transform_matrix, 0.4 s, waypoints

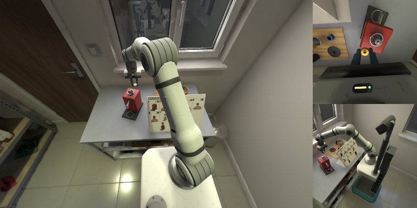R 618 274 1070, 0 0 -100, -5 100 0, 24. Base. Camera 0 146 1600, 62 -3 -79, -5 -100 0
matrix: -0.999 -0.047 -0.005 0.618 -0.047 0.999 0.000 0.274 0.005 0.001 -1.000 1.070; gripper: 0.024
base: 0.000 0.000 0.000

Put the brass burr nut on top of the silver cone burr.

matrix: -0.965 -0.261 -0.005 0.603 -0.261 0.965 -0.001 0.319 0.005 0.000 -1.000 1.077; gripper: 0.016
